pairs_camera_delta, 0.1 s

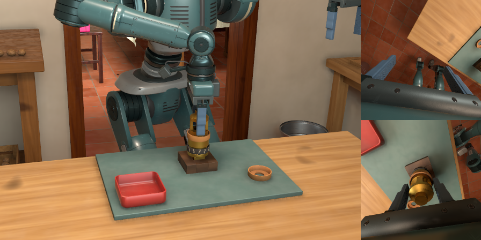R 45 12 1243, -2 93 38, -11 -38 92, 55. L 444 -238 1381, -3 92 38, -80 21 -56, 110. Base. Camera 605, 3 -92 -38

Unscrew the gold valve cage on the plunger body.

R: position x=+1 y=+0 z=+1 rotation rx=-0.7 ry=+25.0 rz=+10.3 | L: position x=+0 y=+0 z=+0
